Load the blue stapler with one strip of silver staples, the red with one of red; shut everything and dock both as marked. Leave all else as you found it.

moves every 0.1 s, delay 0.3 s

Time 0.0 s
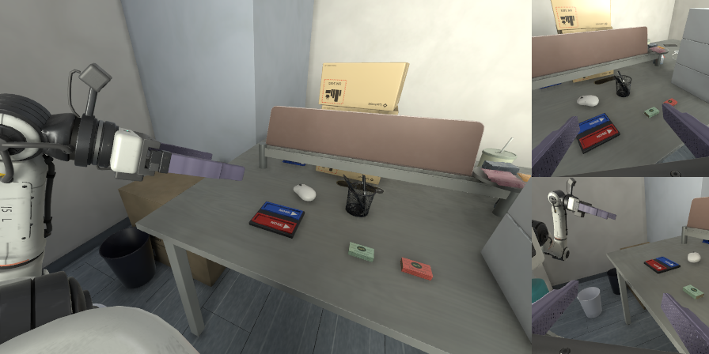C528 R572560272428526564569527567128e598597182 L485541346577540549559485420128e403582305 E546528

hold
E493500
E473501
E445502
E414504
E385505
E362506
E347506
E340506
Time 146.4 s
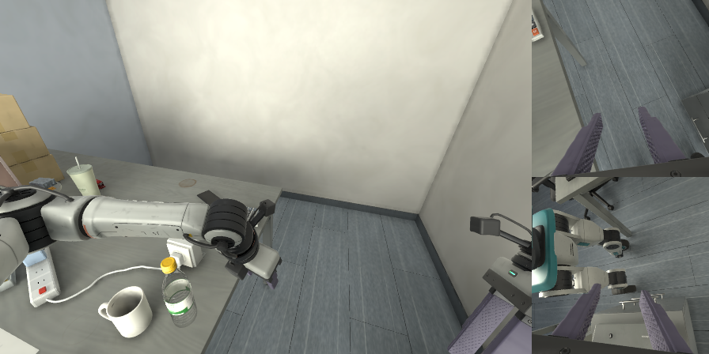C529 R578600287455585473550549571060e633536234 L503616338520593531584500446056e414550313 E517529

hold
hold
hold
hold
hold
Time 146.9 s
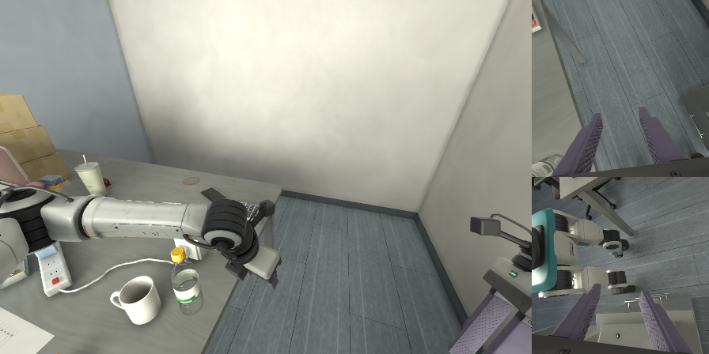C529 R578600287455585474550548572060e633536234 L503616338520593532584500446056e414550313 E517529

B501500500
B510500500
B521500500
B526500500
B519500500
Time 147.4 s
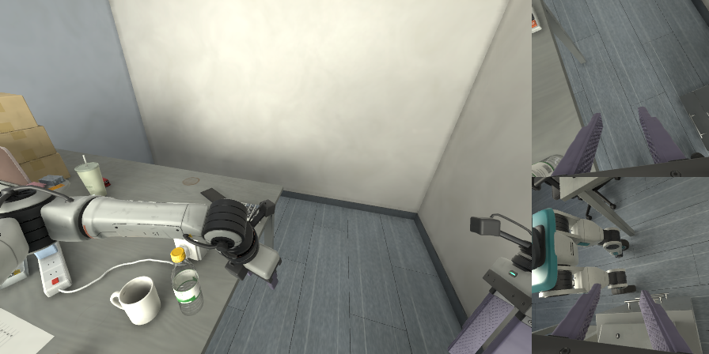C529 R578600287455586474550548572060e633536234 L503616338520593532584500446056e414550314 E517529

hold
hold
hold
hold
hold
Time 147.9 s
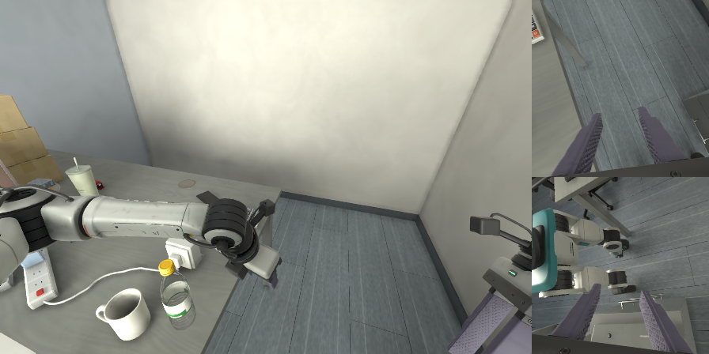C529 R578600287455585473550549571060e633536234 L503616338520593531584500446056e414550313 E517529

hold
hold
B501500501
B502500502
hold
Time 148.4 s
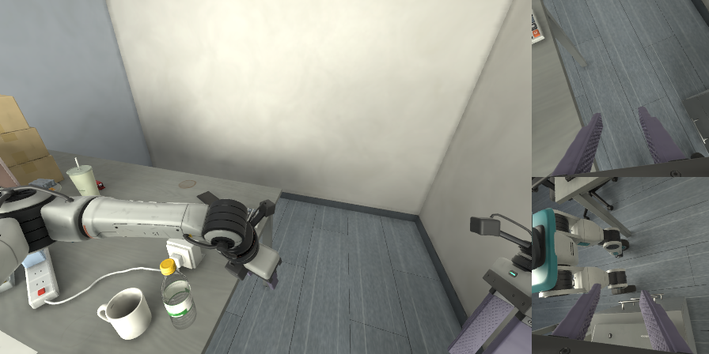C529 R578600287455585474550548572060e633536235 L503616338520593532584500446056e414550314 E517529

B501500500
B502500500
B502500501
B503500502
B504500503
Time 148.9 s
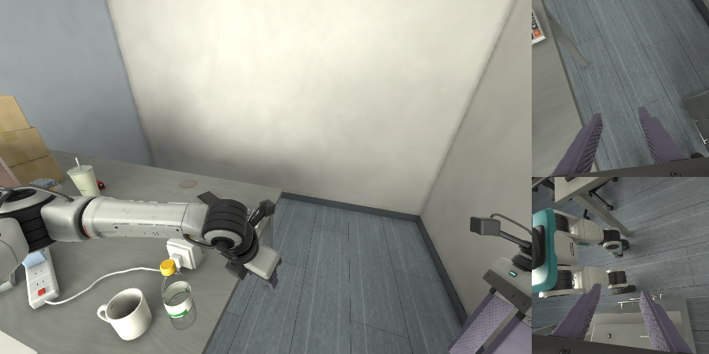C529 R578600287455585474550548572060e633536234 L503616338520593532584500446056e414550314 E517529

B504500503
B504500503
B505500503
B505500503
B505500503
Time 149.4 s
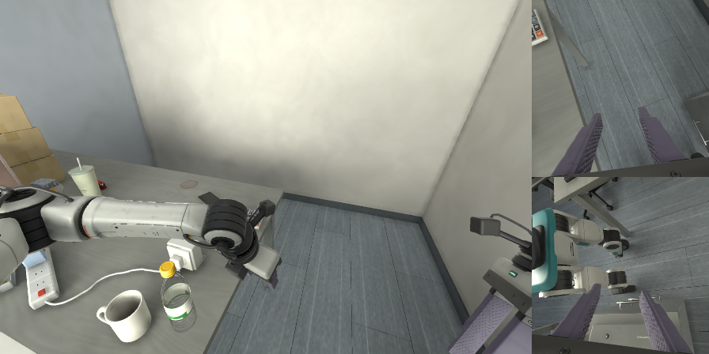C529 R578600287455585474550548572060e633536234 L503616338520593532584500446056e414550314 E517529

B505500504
B505500504
B504500503
B505500503
B499500500
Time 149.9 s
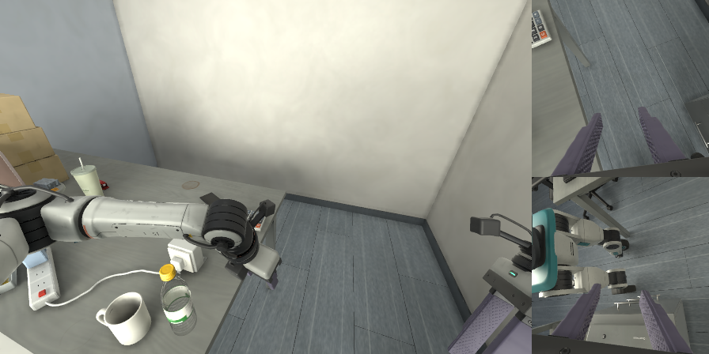C529 R578600287455585474550548572060e633536234 L503616338520593532584500446056e414550314 E517529

B492499495
B487499491
hold
hold
hold
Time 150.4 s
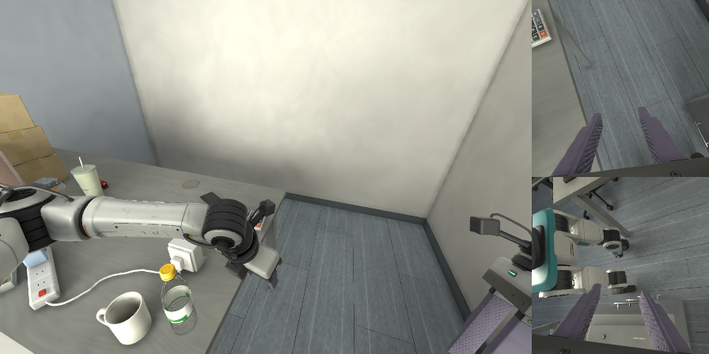C529 R578600287455585473550549572060e633536235 L503616338520593532584500446056e414550314 E517529

hold
hold
hold
hold
hold
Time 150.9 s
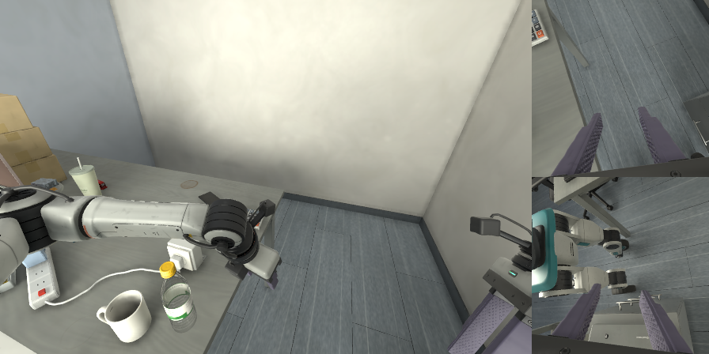C529 R578600287455585474550548572060e633536235 L503616338520593532584500446056e414550314 E517529

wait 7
B499500499
B497500498
B495500497
B495500497
B500500500
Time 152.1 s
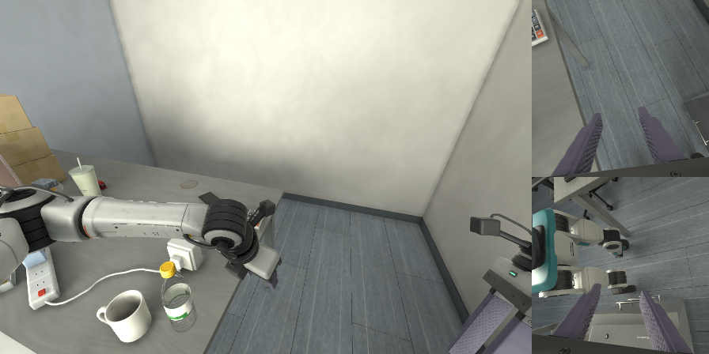C529 R578600287455585474550548572060e633536234 L503616338520593532584500446056e414550314 E517529

B501500501
B497500501
B491500500
B486500500
B481500500
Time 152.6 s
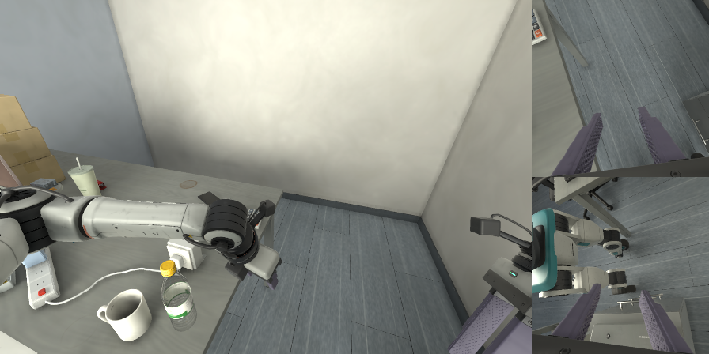C529 R578600287455585474550549571060e633536234 L503616338520593532584500446056e414550314 E517529

B477500501
B473500501
B469500501
B465500500
B461500500
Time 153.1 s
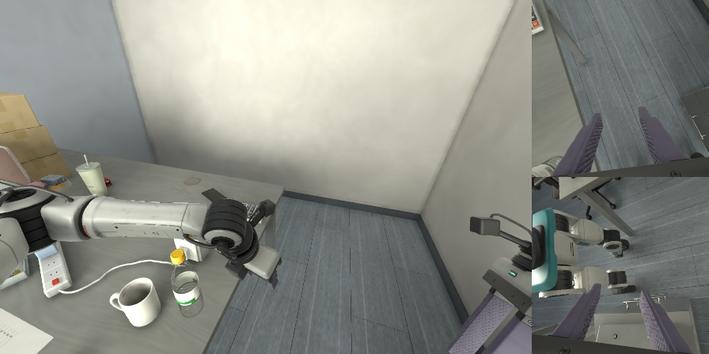C529 R578600287455585474550548572060e634536236 L503616338520593532584500446056e415550315 E517529

B456500501
B453500501
B450500501
B446500501
B443500501
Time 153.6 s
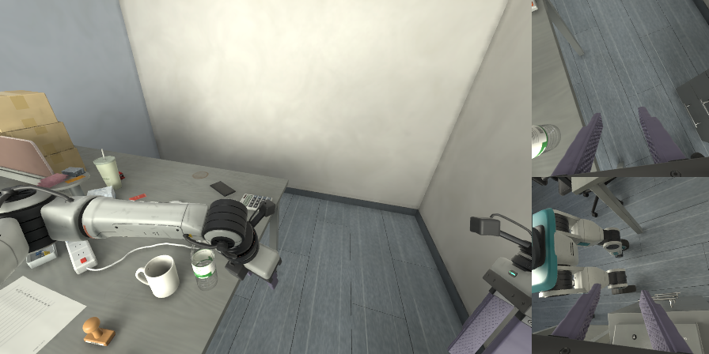C529 R578600287455585474550549572060e633536234 L503616338520593532584500446056e414550314 E517529

B440500501
B438500501
B435500501
B433500501
B431500501
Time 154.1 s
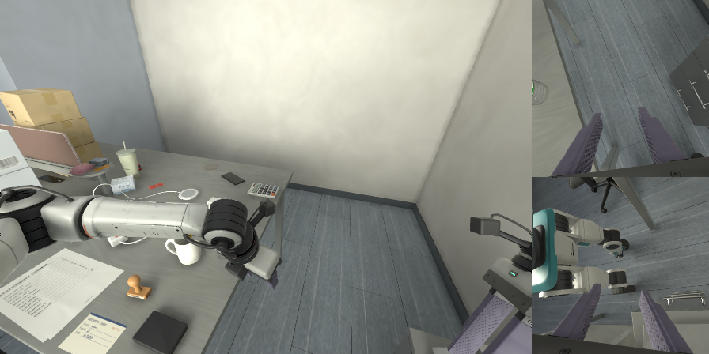C529 R578600287455585474550548572060e633536234 L503616338520593532584500446056e414550314 E517529

B430500501
B428500501
B427500501
B426500501
B425500501
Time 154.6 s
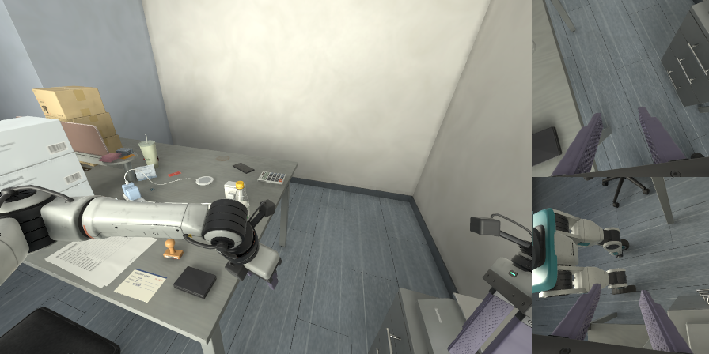C529 R578600287455585474550548572060e634536238 L503616338520593532584500446056e415550318 E517529

B425500502
B425499502
B425499501
B426500501
B427500501
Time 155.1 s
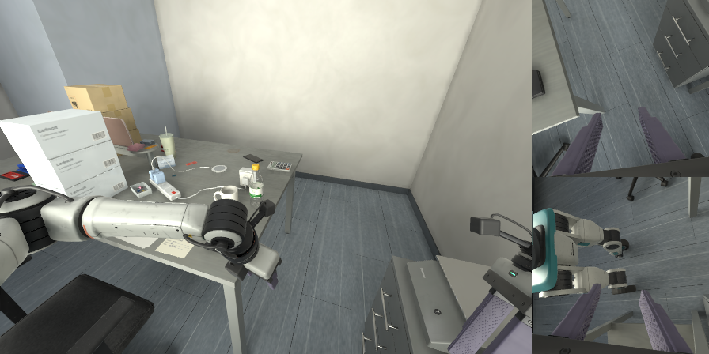C529 R578600287455585474550548572060e633536234 L503616338520593532584500446056e414550314 E517529

B428500501
B429500501
B430500501
B432500501
B435500501
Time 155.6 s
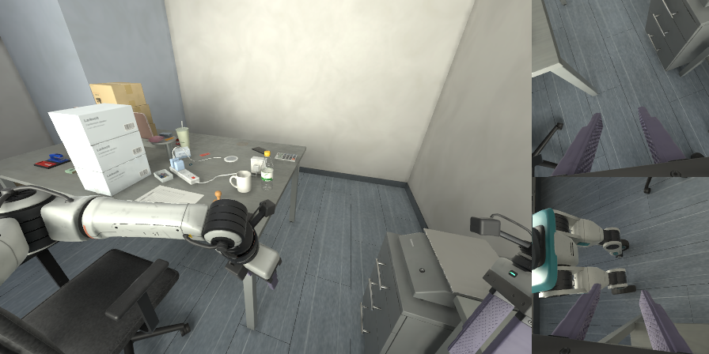C529 R578600287455585474550548572060e634536238 L503616338520593532584500446056e415550318 E517529

B437500501
B439500501
B442500501
B446500501
B449500501
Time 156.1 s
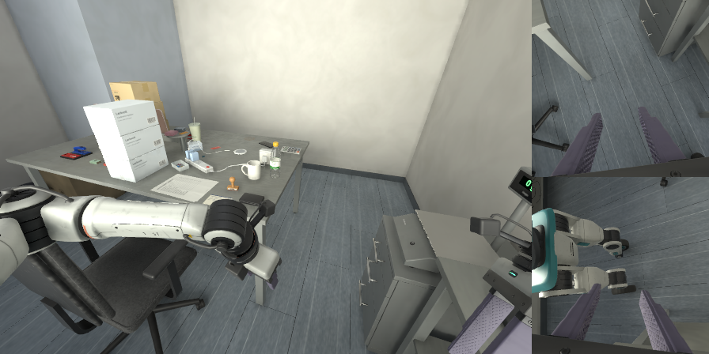C529 R578600287455585474550548572060e633536234 L503616338520593532584500446056e414550314 E517529

B452500501
B456500501
B460500501
B464500500
B467500500
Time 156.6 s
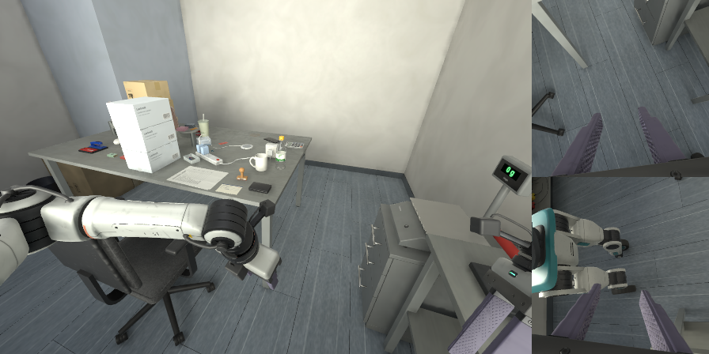C529 R578600287455586474550548572060e634536237 L503616338520593532584500446056e415550317 E517529

B471500501
B476500501
B481500500
B485500500
B490500500
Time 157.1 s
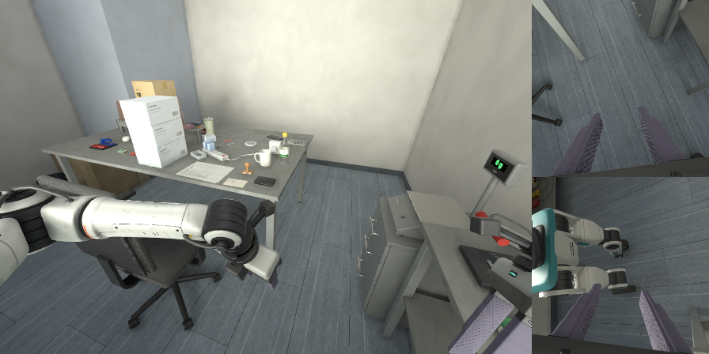C529 R578600287455586474550548572060e634536236 L503616338520593532584500446056e415550316 E517529

B494500500
B498500501
B500500505
B500500511
B500500519
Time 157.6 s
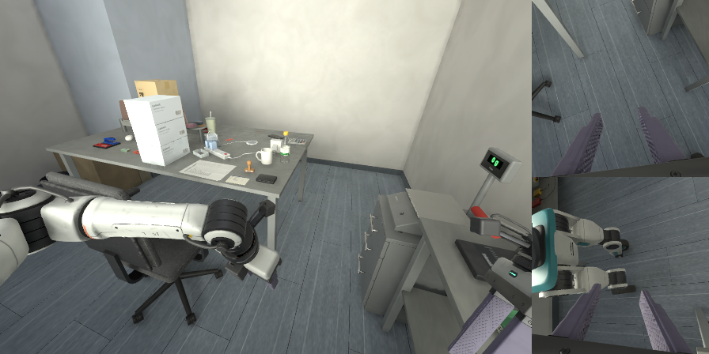C529 R578600287455586474550548572060e633536235 L503616338520593532584500446056e414550314 E517529

B500500526
L499500500 B500500532
B500500538
R499500500 B500500544
R499500501 B500500550
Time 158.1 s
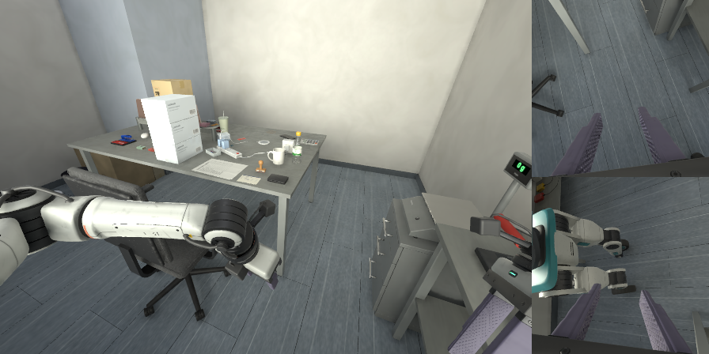C529 R578600287455585474550548572060e634536233 L503616338520593532584500446056e415550315 E517529

B500500555
L499500500 B500500560
B500500564
B500500569
B500500573
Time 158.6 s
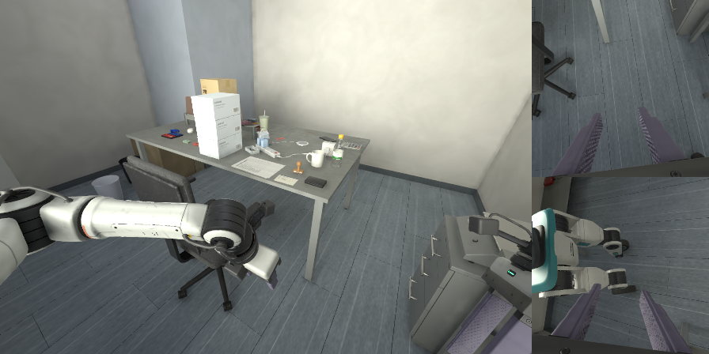C529 R578600288455585474550549572060e634536232 L502616338520593532584500446056e416550316 E517529

B500500576
B500500578
B500500581
B500500583
B500500583
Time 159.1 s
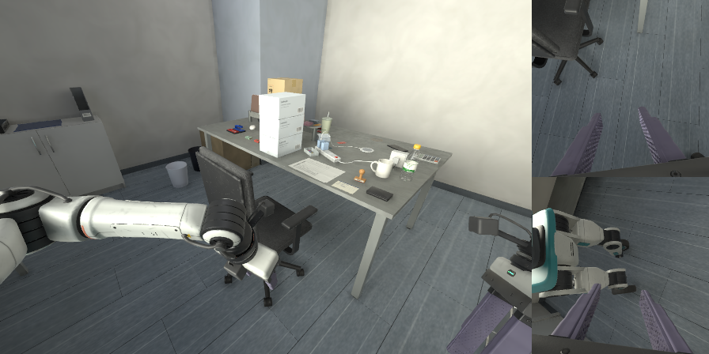C529 R578600288455585473550549572060e634536231 L502616338520593532584500446056e417550316 E517529

B500500584
B500500584
B500500583
B500500582
B500500580
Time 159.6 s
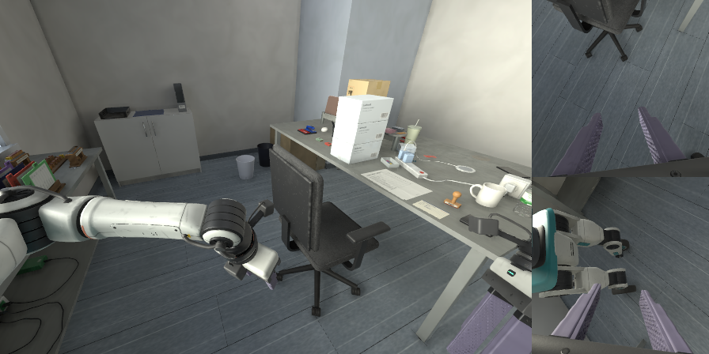C529 R578600288455585473550549572060e634536230 L502616338520593532584500446056e417550317 E517529

B500500578
B500500575
B500500572
B500500568
B500500564
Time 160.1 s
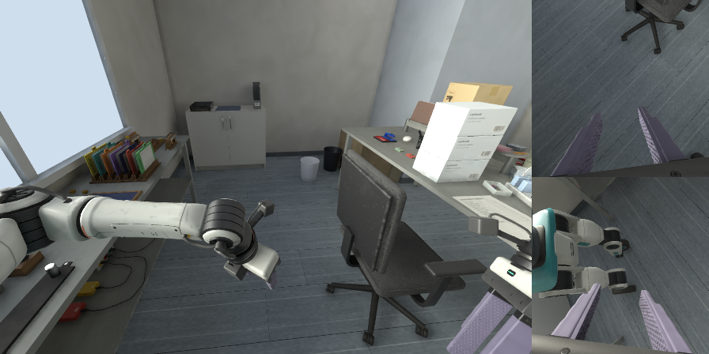C529 R578600288455585473550549572060e634536231 L502616338520593532584500446056e417550316 E517529

B500500559
B500500554
B500500549
B500500543
B500500536
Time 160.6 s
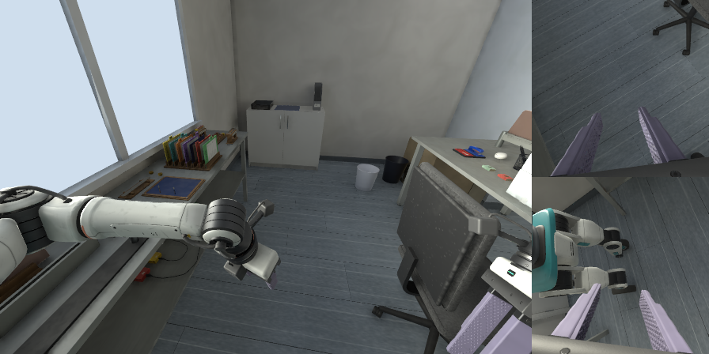C529 R578600288455585473550549572060e634536232 L502616338520593532584500446056e416550315 E517529

L501500500 B500500530
B500500524
B500500517
R501500499 L501500500 B500500510
hold
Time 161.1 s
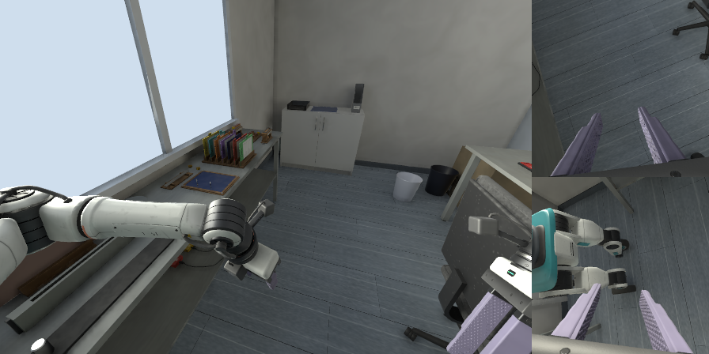C529 R578600288455585473550548572060e633536234 L503616338520593532584500446056e415550315 E517529

B502500500
B506500500
B511500500
B515500500
B520500500
